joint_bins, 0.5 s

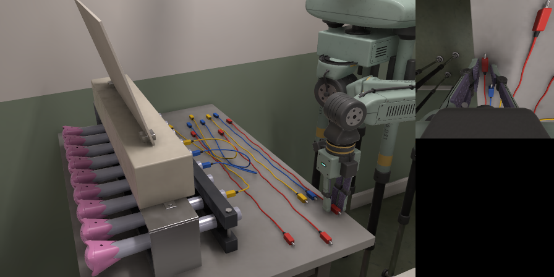R joints -98 101 81 113 -104 -94 -95, 563 286 21, 0 0 -100, 98 -19 0, 23. Torso joints 594. Base. Camera 1235 771 600, -48 -75 -45, -83 56 -4

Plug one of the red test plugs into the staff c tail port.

128 128 128 128 128 128 128 0 128 128 128 128
